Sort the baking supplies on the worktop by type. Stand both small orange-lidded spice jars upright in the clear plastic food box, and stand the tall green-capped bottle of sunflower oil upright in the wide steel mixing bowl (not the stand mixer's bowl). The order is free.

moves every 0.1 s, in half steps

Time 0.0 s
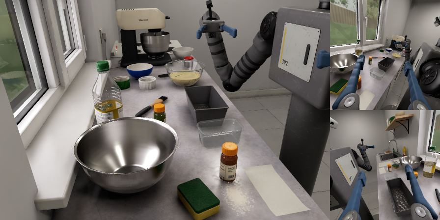C526 R549542507496507400400501504124e583615568 L587532384440507580580499560124e619610346

hold
L496500500
L484502498496498496500
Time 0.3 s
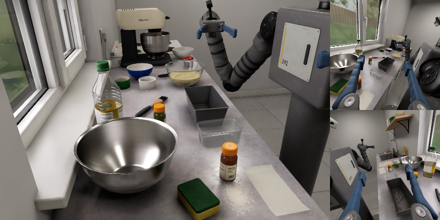C526 R549542507496507400400501504124e583615568 L587532384440507580580499560124e619610346

L458506495493494491500e529486479
L426516492488490483500e550474463
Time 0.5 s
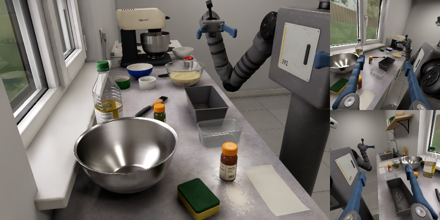C526 R549542507496507400400501504124e583615568 L586533384440508579580499560124e620609345

L394534490481488476500e572462452
L370560489473486471500e583446441
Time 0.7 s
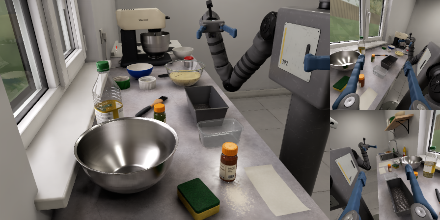C526 R549542507496507400400501504124e583615568 L580533383438513578578497562124e625607341

L354594491466484466500e590432434
L352630493460484463500e590420434
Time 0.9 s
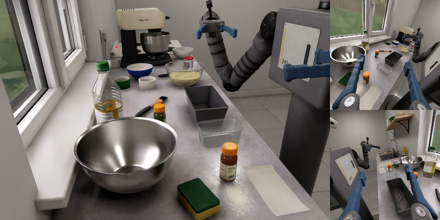C526 R549542507496507400400501504124e583615568 L567539382438527573575495566124e631602336

L364662495456488463500e584412435
L386684497454492465500e571408442
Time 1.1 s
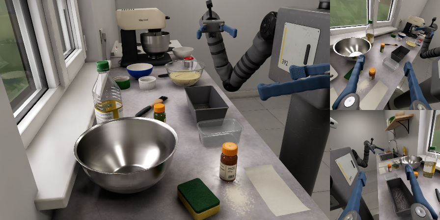C526 R549542507496507400400501504124e583615568 L556550382439541568573495568124e638596331

L416688496455496469500e558412450
L446676496461500473500e543422461
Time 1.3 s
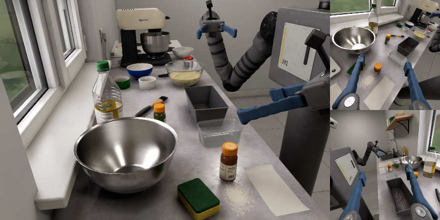C526 R549542507496507400400501504124e583615568 L548565382443554562572497570124e642589327

L470644497468502480500e531438471
L486600496478502485500
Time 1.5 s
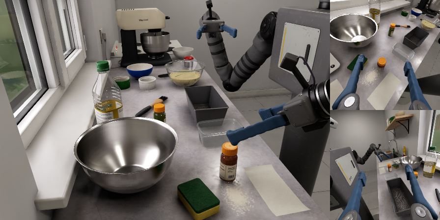C526 R549542507496507400400501504124e583615568 L545577382447563557572498569124e645583324

L494556497
hold
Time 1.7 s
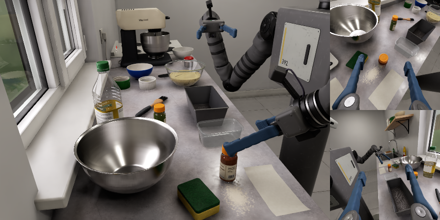C526 R549542507496507400400501504124e583615568 L544583382449567554573499569124e646581323

hold
hold
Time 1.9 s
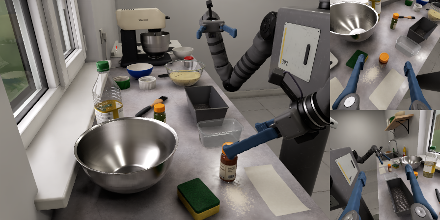C526 R549542507496507400400501504124e583615568 L544584381449568554572500569124e646580323

hold
L500504502500500500460
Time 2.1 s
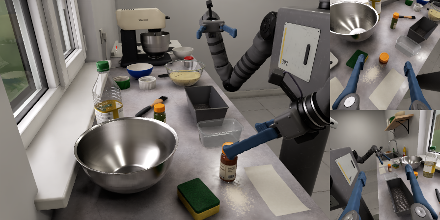C526 R549542507496507400400501504124e583615568 L544584381449568553572500569124e646580323

L491518509500500500460
L480538518500500500460
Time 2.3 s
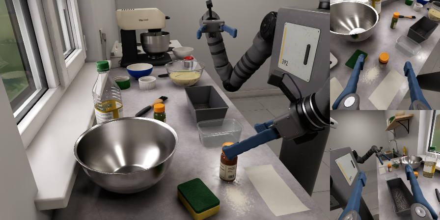C526 R549542507496507400400501504124e583615568 L544585382449568553572500569124e646580323

L469556527
L462568532500498502463
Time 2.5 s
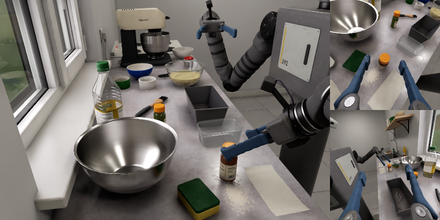C526 R549542507496507400400501504124e583615568 L541590384450568553572500569084e645581323

L466566532
L473554527
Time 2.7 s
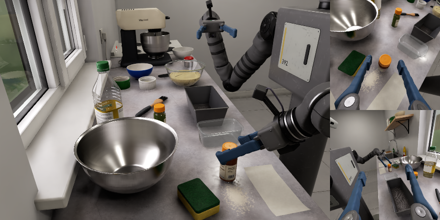C526 R549542507496507400400501504124e583615568 L539594386449568553572500569082e644582323

L482536518
hold
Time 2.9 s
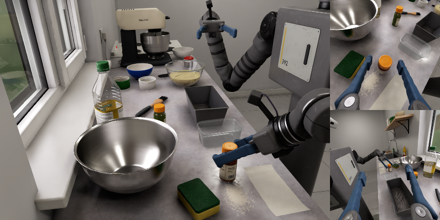C526 R549542507496507400400501504124e583615568 L537598388449568553572500569080e643583324

hold
L500502502500500500460
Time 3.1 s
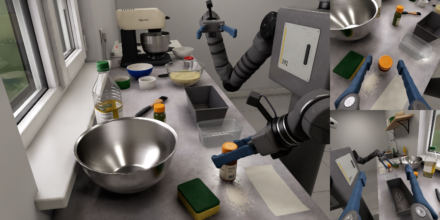C526 R549542507496507400400501504124e583615568 L537598388449568553572500570075e642584324

L500500500500500500460
L500500500500500500460
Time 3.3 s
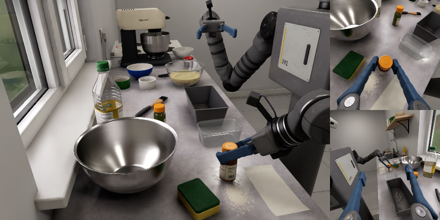C526 R549542507496507400400501504124e583615568 L537598388449568553572500570042e642584324

hold
hold
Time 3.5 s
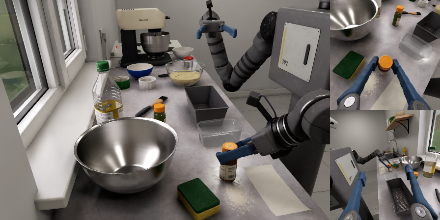C526 R549542507496507400400501504124e583615568 L537598388449568553572500570042e642584324

hold
hold
hold
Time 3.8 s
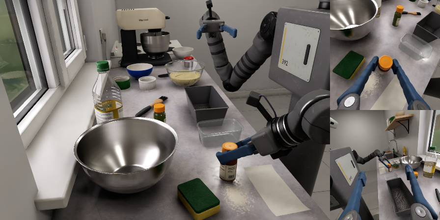C526 R549542507496507400400501504124e583615568 L537598388449568553572500570042e642584324

L502478504
L503454510500502500500
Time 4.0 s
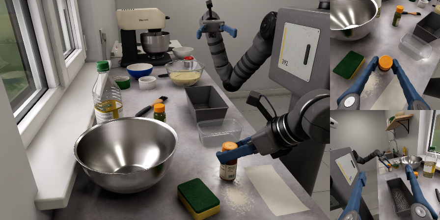C526 R549542507496507400400501504124e583615568 L537597388449568553572500570042e642584324

L508428533500514500500
L513414560500526500500e431454472
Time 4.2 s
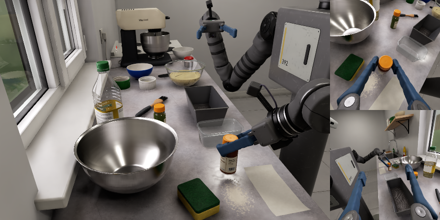C526 R549542507496507400400501504124e583615568 L537592391450568554574500567042e640581323

L519420583500540500500e412456476
L523434599500548500500e399470489
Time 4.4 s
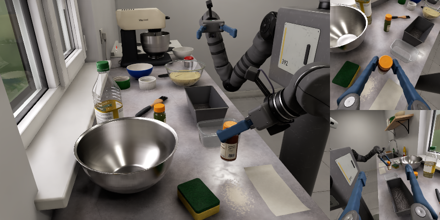C526 R549542507496507400400501504124e583615568 L538587395454568557578500562042e634577320

L526452608500552500500e391490502
L529466614502554500500
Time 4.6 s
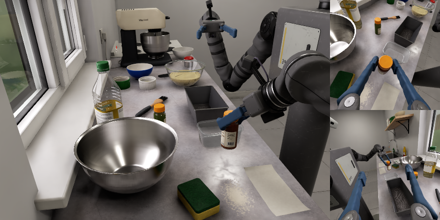C526 R549542507496507400400501504124e583615568 L541582405464568564588500548042e626576320

L529476618502556500500
L530482622502554500500
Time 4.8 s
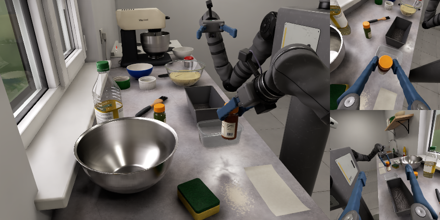C526 R549542507496507400400501504124e583615568 L543580414474568569594500535042e617577321

L528486622500548500500
L529490620500538500500
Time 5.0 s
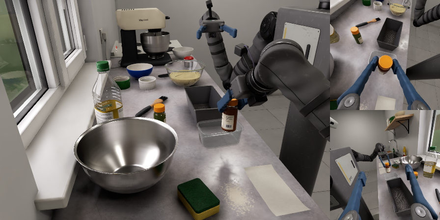C526 R549542507496507400400501504124e583615568 L545579424483568571597500523042e607579324

L523496599
L518502574
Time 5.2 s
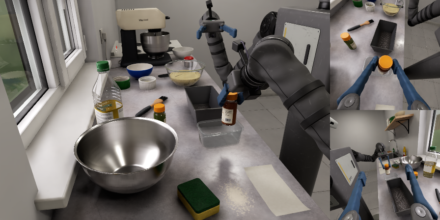C526 R549542507496507400400501504124e583615568 L546579430487568572599500517042e598580329

L511504544502506500500
hold
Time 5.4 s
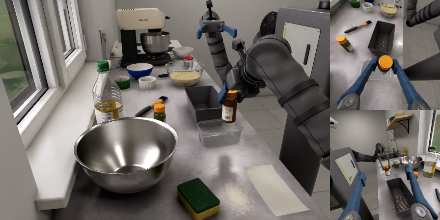C526 R549542507496507400400501504124e583615568 L548579435489568573599500515042e595581331

L501502508
L500500502500500500500
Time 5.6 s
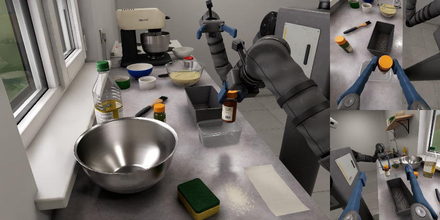C526 R549542507496507400400501504124e583615568 L548579436489568573599500515042e594582331

hold
L500500500
L500504500
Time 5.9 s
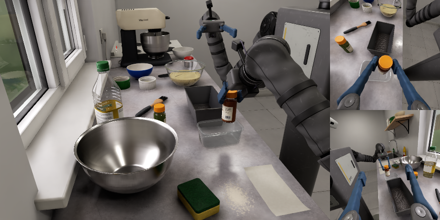C526 R549542507496507400400501504124e583615568 L548579436489568573599500515042e594582331

L500524502e514518504
L500550502
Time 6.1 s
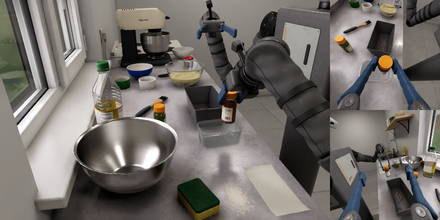C526 R549542507496507400400501504124e583615568 L548580436489568573599500515042e594582331

L500578502
L500592500
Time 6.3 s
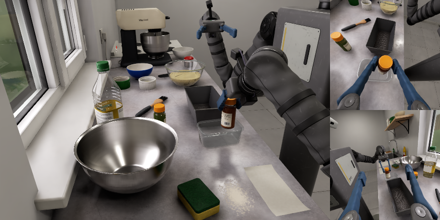C526 R549542507496507400400501504124e583615568 L547587436489568573599500515042e597585332

L502584500
L502566500500498500524
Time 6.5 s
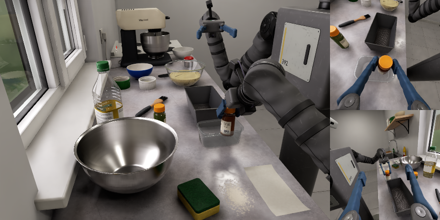C526 R549542507496507400400501504124e583615568 L547594436489568573599500515042e601588331

L502540500
hold
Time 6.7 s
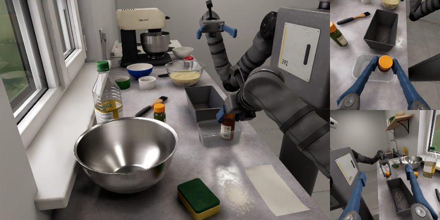C526 R549542507496507400400501504124e583615568 L548597436489567573599500515042e604589331

hold
hold
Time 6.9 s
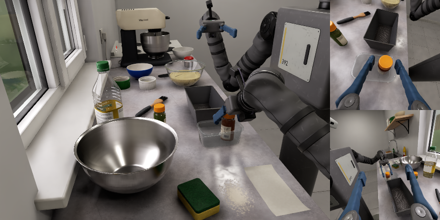C526 R549542507496507400400501504124e583615568 L548597436488567573599500516066e604589331

hold
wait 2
L499482490
